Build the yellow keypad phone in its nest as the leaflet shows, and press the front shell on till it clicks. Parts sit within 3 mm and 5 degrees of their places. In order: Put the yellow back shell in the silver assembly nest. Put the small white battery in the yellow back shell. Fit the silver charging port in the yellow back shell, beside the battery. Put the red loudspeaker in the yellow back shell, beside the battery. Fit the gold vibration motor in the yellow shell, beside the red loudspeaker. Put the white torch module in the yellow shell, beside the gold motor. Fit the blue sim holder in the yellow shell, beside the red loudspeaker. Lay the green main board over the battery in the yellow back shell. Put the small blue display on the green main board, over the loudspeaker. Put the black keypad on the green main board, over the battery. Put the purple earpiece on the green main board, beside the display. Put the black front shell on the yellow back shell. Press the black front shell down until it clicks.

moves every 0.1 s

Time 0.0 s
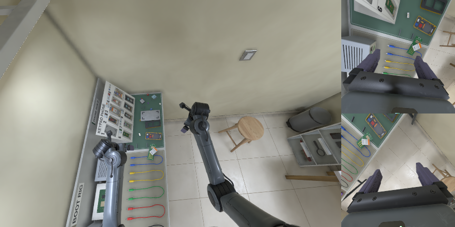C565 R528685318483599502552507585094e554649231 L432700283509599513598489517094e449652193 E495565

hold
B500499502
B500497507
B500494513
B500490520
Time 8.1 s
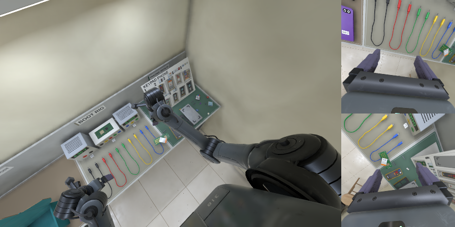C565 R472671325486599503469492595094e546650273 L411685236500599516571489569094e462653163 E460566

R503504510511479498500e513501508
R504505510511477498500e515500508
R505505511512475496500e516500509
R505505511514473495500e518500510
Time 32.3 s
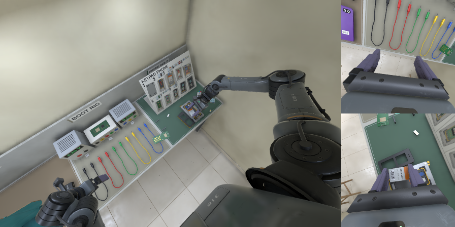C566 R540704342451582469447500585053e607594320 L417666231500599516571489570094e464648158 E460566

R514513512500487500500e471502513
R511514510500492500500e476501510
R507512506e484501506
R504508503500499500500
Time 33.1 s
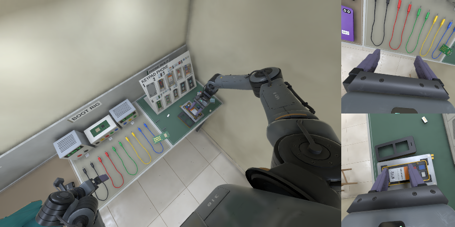C566 R545712347456581462435500576053e595596324 L417666231500599516571489570094e464648158 E460566

hold
hold
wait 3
R500502500
R499503500500499499500e494498503
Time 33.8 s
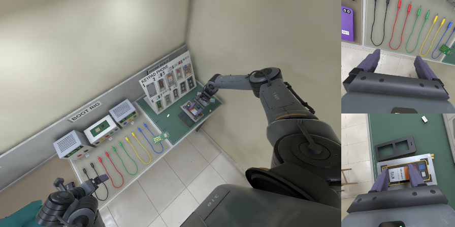C566 R545712347456581462435500576053e594596324 L417666231500599516571489570094e464648158 E460566

R499504500e494497503
R499504501e495500502
R501504500e497501500
R501503500e498501500
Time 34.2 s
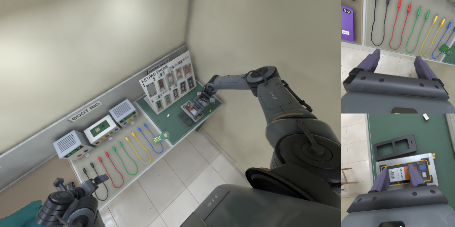C566 R545714347457582462435501576053e592596325 L417666231500599516571489570094e464648158 E460566

R500503500e498500500
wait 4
R500501500500500500503
hold
hold
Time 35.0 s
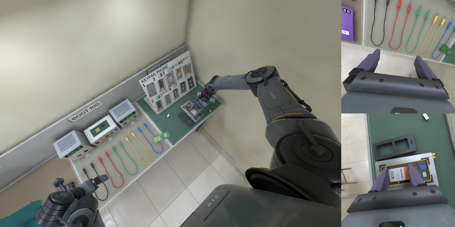C566 R545714347456581462435501576053e592596325 L417666231500599516571489570094e464648158 E460566

hold
hold
hold
hold
R500496500
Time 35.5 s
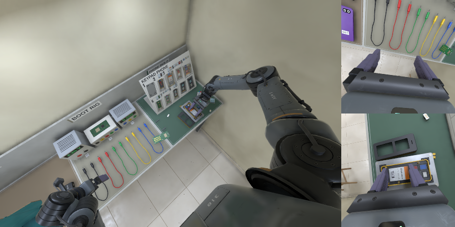C566 R545714347456581462435501576055e592596325 L417666231500599516571489570094e464648158 E460566

R500490500
R500487500
R500488500
R500493499e502491503
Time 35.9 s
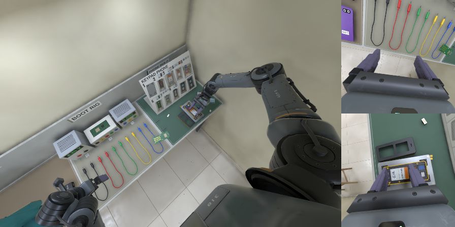C566 R545710347457582462435501576056e595592326 L417666231500599516571489570094e464648158 E460566

R500498500e499495502
hold
hold
hold
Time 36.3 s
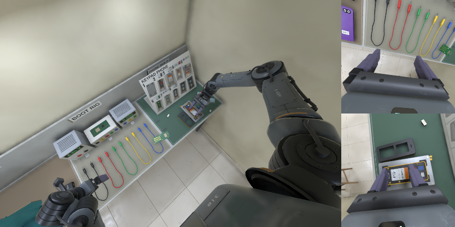C566 R545709347457582462435501576056e595591326 L417666231500599516571489570094e464648158 E460566

R496496500500502500474
R491491500500505500500
R484490499499510501500
R479491498498514502500
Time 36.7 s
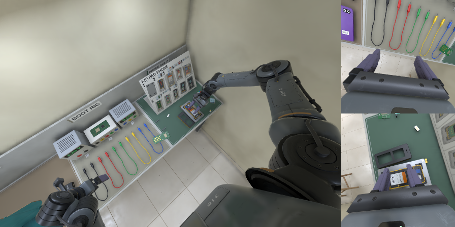C566 R540706347452581466444501583039e598589325 L417666231500599516571489570094e464648158 E460566

R477494498498517503500
R477497499499518503500
R477499499499518503500
R477499499499518503500
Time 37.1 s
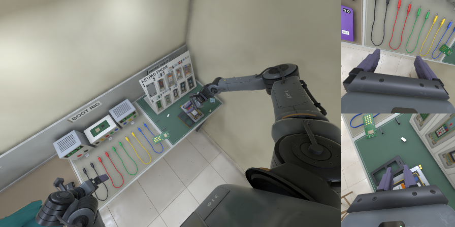C566 R531704346442578477464501593030e603590323 L417666231500599516571489570094e464648158 E460566

R477500498500518503500
R477500498500519504500
R477500498500519504500
R478499499500518503500
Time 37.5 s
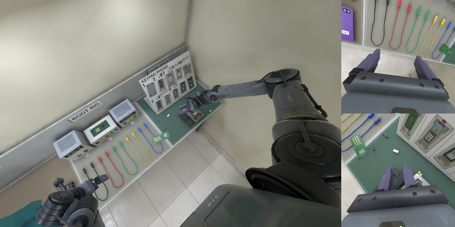C566 R519704345434575496496501600030e606593320 L417666231500599516571489570094e464648158 E460566

R477499499500518503500
R477500498501518503500
R477500497501518503500
R477500498501518503500
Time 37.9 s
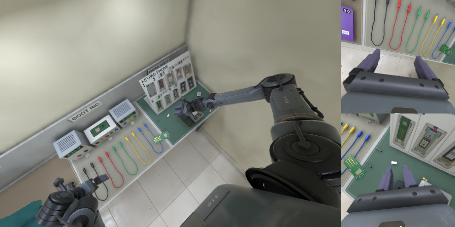C566 R510704345432572513520501598030e606598318 L417666231500599516571489570094e464648158 E460566

R477500499501518503500
R477502498501518503500
R478507498502515502500
R481511498501511502500
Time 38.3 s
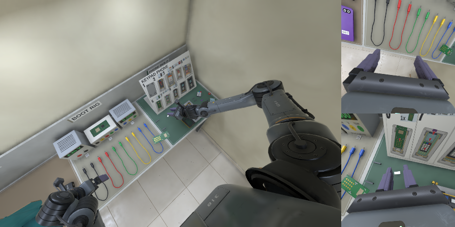C566 R499706344436569533546500589030e601605317 L417666231500599516571489570094e464648158 E460566

R487510499501506501500
R494508500501503500500
R498506501
R500506500
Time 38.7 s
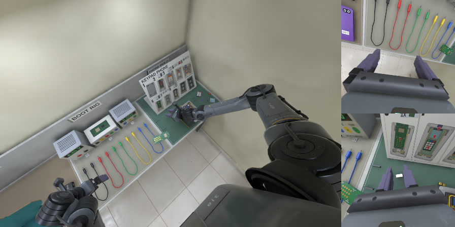C566 R497710344437568537550500587030e597610316 L417666231500599516571489570094e464648158 E460566

hold
hold
hold
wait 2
R500504500
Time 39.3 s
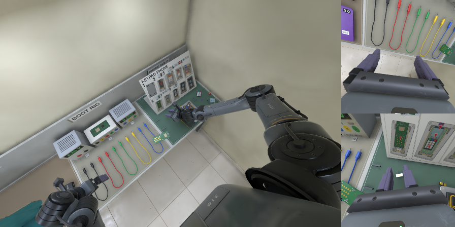C566 R497710344437568537550500587030e596610315 L417666231500599516571489570094e464648158 E460566

R500509500
R500511499
R499511499
R499510500
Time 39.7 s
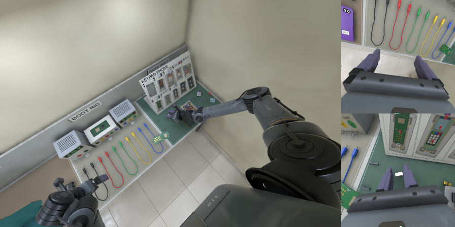C566 R496715344437568536550500587030e594613314 L417666231500599516571489570094e464648158 E460566

R500509500
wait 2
R500500500
hold
R500500500500500500489
hold
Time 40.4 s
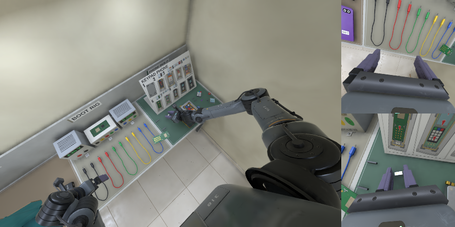C566 R497717344437568537550500587030e593614314 L417666231500599516571489570094e464648158 E460566

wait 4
R500500500500500500497
hold
hold
R500495500
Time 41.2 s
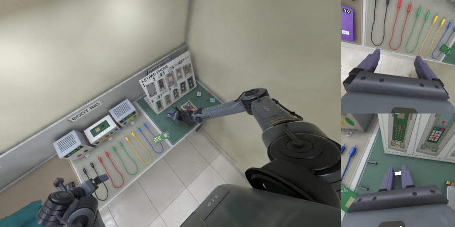C566 R497717344437568537550500587021e593614314 L417666231500599516571489570094e464648158 E460566

R500488500
R501478500
R504470501500501500500
R519471501500504500500
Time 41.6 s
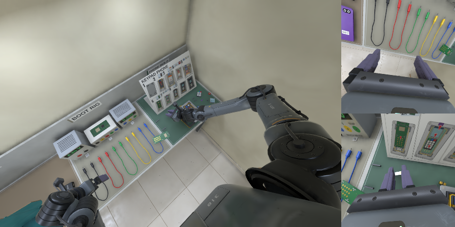C566 R497710343437568537550500587021e598609316 L417666231500599516571489570094e464648158 E460566

R536479499500507500500e529477500
R547491498499509500500
R550498499500509500500
R552501499500509500500
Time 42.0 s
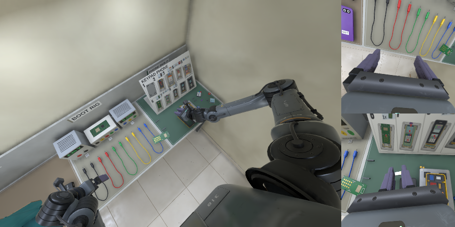C566 R516702343442569544561500580021e611600314 L417666231500599516571489570094e464648158 E460566

R552501499500510500500
R551502500500510500500
R550503500500510501500
R545507499500508500500
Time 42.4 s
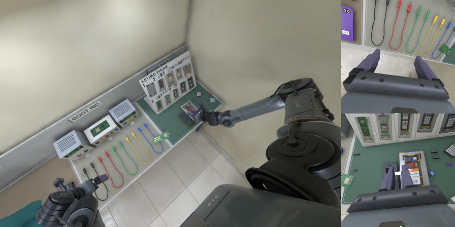C566 R539703343449568552572501569021e620594310 L417666231500599516571489570094e464648158 E460566

R538512499500506500500
R525515500501504500500
R514516500501502500500
R506512500500501500500
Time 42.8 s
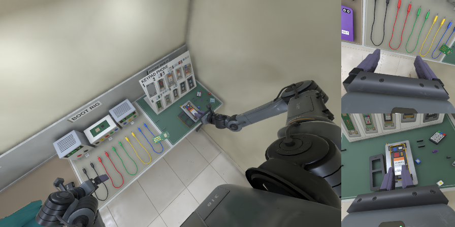C566 R551709343453568556576500565021e622596308 L417666231500599516571489570094e464648158 E460566

R503508500
R501506500
R500505500
hold
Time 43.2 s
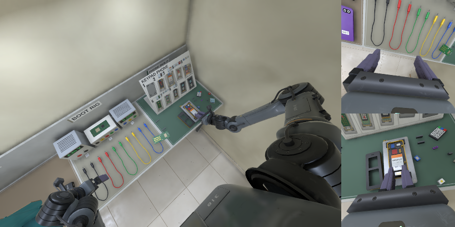C566 R552712343453568556577500564021e621598308 L417666231500599516571489570094e464648158 E460566

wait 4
R500500500
hold
hold
R500501499
hold
R501501499
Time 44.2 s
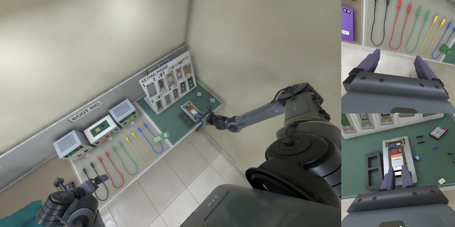C566 R552712343453568556577500564021e621598308 L417666231500599516571489570094e464648158 E460566

R501502500
R501503500
R500503499
R500502499
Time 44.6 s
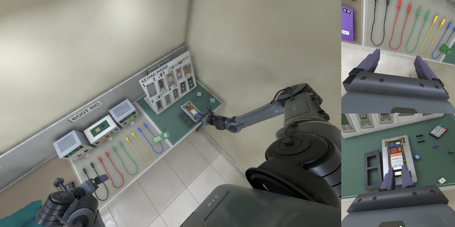C566 R552713343453568556577500564021e620599307 L417666231500599516571489570094e464648158 E460566

R500501500
hold
hold
hold
R500500500500500500503
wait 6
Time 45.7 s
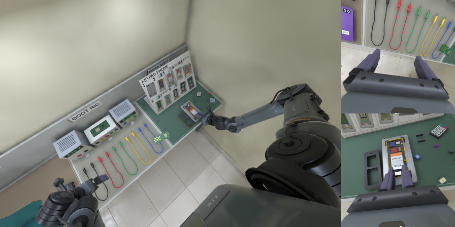C566 R552714342453568556577500564022e620599307 L417666231500599516571489570094e464648158 E460566

hold
hold
hold
R500495500
R500489500
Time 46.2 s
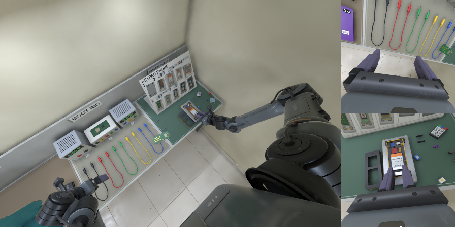C566 R552712342453568556577500564024e621599307 L417666231500599516571489570094e464648158 E460566

R500487500
R500489500
R500493500
hold
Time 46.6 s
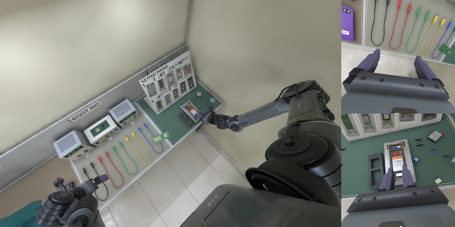C566 R552708342453568556577500564024e623595308 L417666231500599516571489570094e464648158 E460566

hold
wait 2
R502496504500501500504
R505492508500503500500
R510490517500508500500
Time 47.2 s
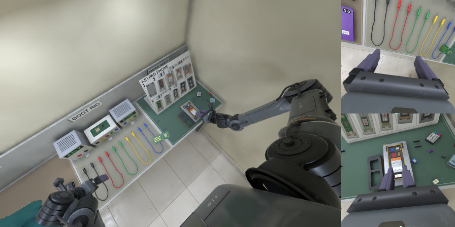C566 R553706344454568557578500563024e623593308 L417666231500599516571489570094e464648158 E460566

R515490525500513500500
R518493529500516500500
R519497530500518500500
R518499530500518500500
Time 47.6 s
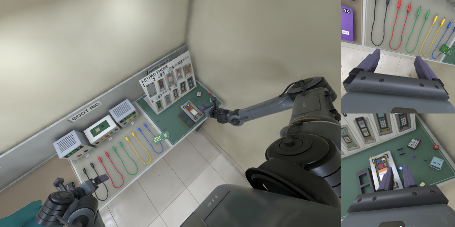C566 R561703356468568566590500543028e624591308 L417666231500599516571489570094e464648158 E460566

R518500529500518500500
R519500529500519500500
R518500530500519500500e493501506
R518500530500519499500
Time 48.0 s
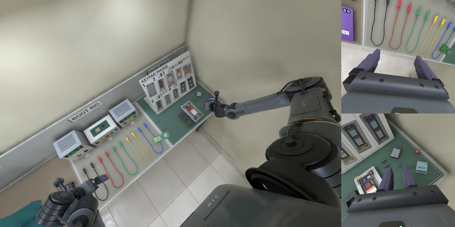C566 R568703367485568572598501520028e622592310 L417666231500599516571489570094e464648158 E460566

R519499530500519499500
R519500529500518500500
R519500529500518500500
R519501530500518500500
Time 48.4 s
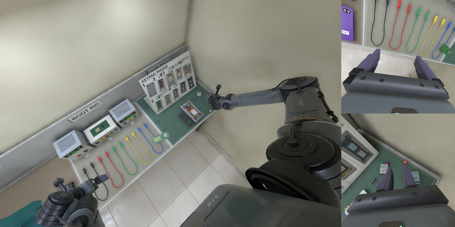C566 R577703382508568573599500488028e618594312 L417666231500599516571489570094e464648158 E460566

R518503531500518500500
R515509525500514500500
R511513518499508499500
R507512510499504499500
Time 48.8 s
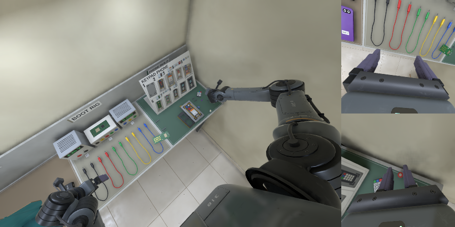C566 R584707394523568569595500468028e612600313 L417666231500599516571489570094e464648158 E460566

R503508505
R501506502
R501505501
R500503500
